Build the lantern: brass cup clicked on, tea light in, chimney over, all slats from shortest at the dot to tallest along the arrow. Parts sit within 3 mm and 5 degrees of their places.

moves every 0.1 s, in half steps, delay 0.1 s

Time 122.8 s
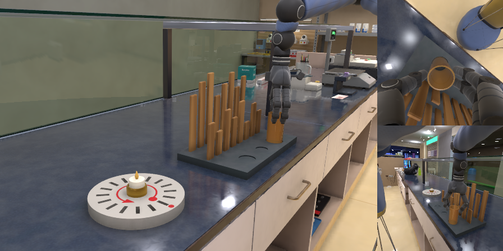C516 R581574543500600497497497400055t500460676i515538678m485538678e668460603

Rt500504500m500495500
Rt500502500i500498500m500498500
Rt500510498i500493498m500493498
Rt500517496i500487497m500487497
Rt500520494i500485496m500485496
Rt500520495i500484497m500485497
R501488496
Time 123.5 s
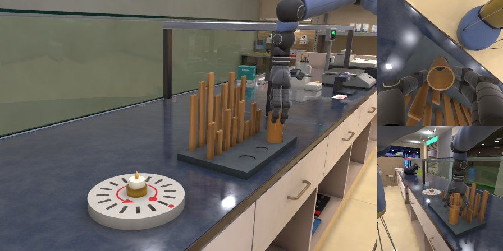C516 R581574543500600497497497400049t500463676i515535678m485534678e668460603

R501476496
R496462492m500484496
R490454483e496474492
R472460463e465464488
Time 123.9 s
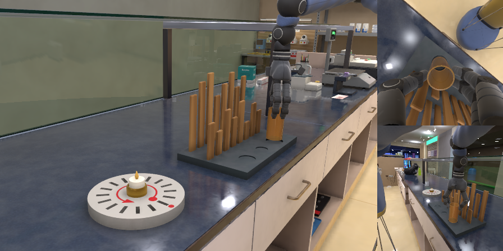C516 R580568542500600497497497400049t500463676i515535678m485534678e668458602

R453470445e433462485
R439476430e409462480
R433478421e401462475
R432482419e400468469
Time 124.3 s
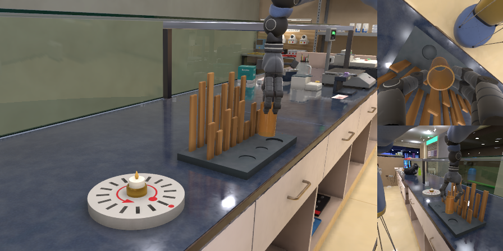C516 R569562530500600498497498400049t500463676i515535678m485534678e653448598

R432482419e402470466
R432484419e401476463
R431486418e404482460
R430486419e407484455
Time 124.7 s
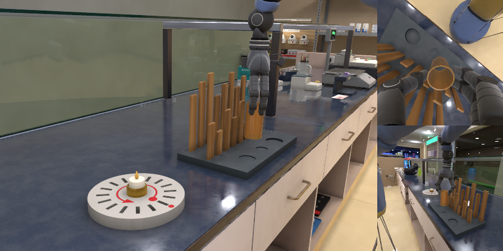C516 R554559512501600498497498400049t500463676i515535678m485534678e628439589

R431486420e411486453
R430484419e413488449
R430486419e416492446
R428486421e418496446
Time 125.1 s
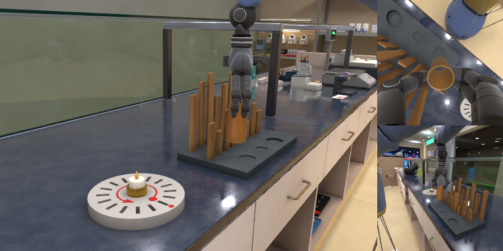C516 R538556495501600498497498400049t500463676i515535678m485534678e606435577

R427486422e422496443
R426486424e427494440
R425486426e429498438
R424486427e433500436
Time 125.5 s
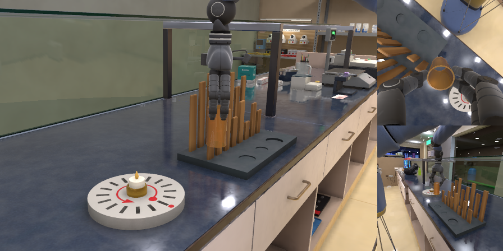C516 R521554478501600498497498400049t500463676i515535678m485534678e587432562

R424486427e435502433
R422486426e436504431
R421486428e440504429
R423488429e442504426
